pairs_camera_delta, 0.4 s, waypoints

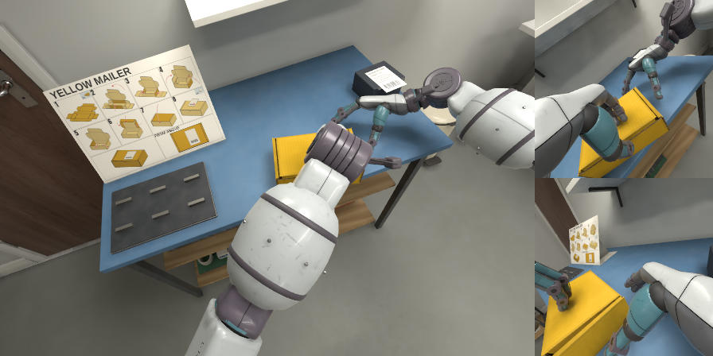R 250 -125 769, -51 79 34, -62 -61 49, 119, tips 21 -14 152, 30 130 154, 5 130 154. L 164 -36 660, 13 47 87, -2 88 -48, 43, tips 21 -26 153, 30 -90 154, 6 -90 154. Base. Camera 1426, -12 -54 -83

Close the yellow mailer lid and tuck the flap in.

R: position x=+0 y=+0 z=+0 grip=-1 thumb thumb_x=+0 thumb_y=+0 thumb_z=-1 index index_x=+0 index_y=+1 index_z=+0 middle middle_x=+0 middle_y=+0 middle_z=+0 | L: position x=-1 y=+6 z=+3 rotation rx=-4.0 ry=+0.2 rz=+0.4 grip=-1 thumb thumb_x=+0 thumb_y=+0 thumb_z=+0 index index_x=+0 index_y=+0 index_z=+0 middle middle_x=+0 middle_y=+0 middle_z=+0 | base forward=+0 left=+0 turn_left=+0.0
